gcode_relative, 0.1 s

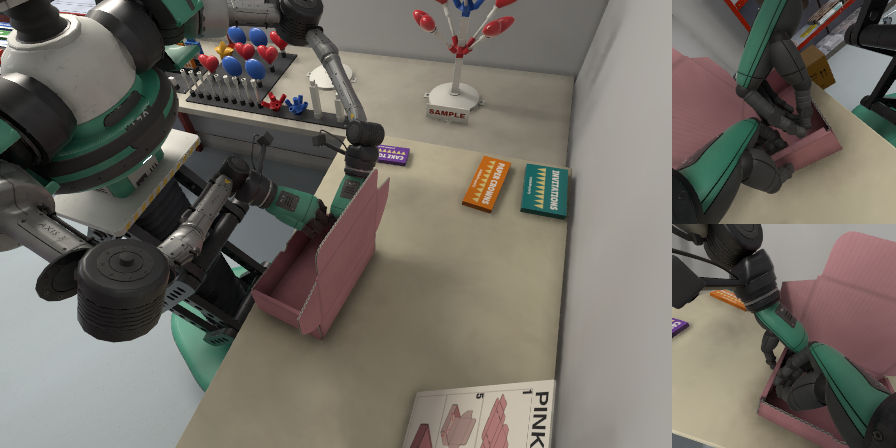R 360 94 84, 11 35 -93, 99 -8 9, 0, tips 13 42 123, 22 51 125, 4 51 124, -13 51 122, -28 53 109. L 416 104 46, -1 -6 -100, 3 100 -6, 5, tips 15 -37 123, 21 -55 123, 4 -58 123, -12 -60 120, -28 -60 110. Base. Camera 670 -374 773, -30 53 -79, 92 37 -11

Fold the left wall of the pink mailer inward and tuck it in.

T1 G91 G1 X0.1 Y-0.2 Z0.7
T2 G91 G1 X0.0 Y0.0 Z0.0 A0.0 B0.0 C0.0 S0.0
T2 M100 (middle) 0.9 1.8 -0.1
T2 M100 (little) 0.0 1.5 0.2
